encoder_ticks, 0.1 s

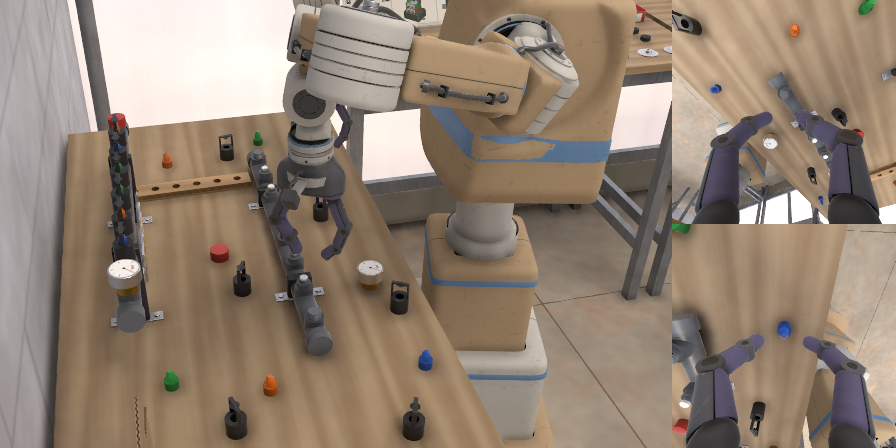R joints 100 39 -126 124 -61 -10 -25, 295 -275 50, 1 0 -100, -96 -27 -1, 45, tips 0 -31 146, 0 30 147. L joints 121 43 -115 135 -72 12 -15, 290 272 180, 0 0 -100, 97 -26 0, 27, tips 0 22 146, 0 -21 147. Torso joints 570. Base. Camera 239 1190 840, 2 -83 -56, -100 -2 1
3183,2495,619,3461,1356,1929,1758,45,0,-31,146,0,30,147,3423,2535,735,3588,1232,2188,1873,27,0,22,146,0,-21,147,570,0,0,2048

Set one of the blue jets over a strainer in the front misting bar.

3172,2498,624,3454,1355,1924,1751,44,0,-29,146,0,28,147,3424,2535,736,3588,1231,2189,1874,27,0,22,146,0,-21,147,569,0,0,2048
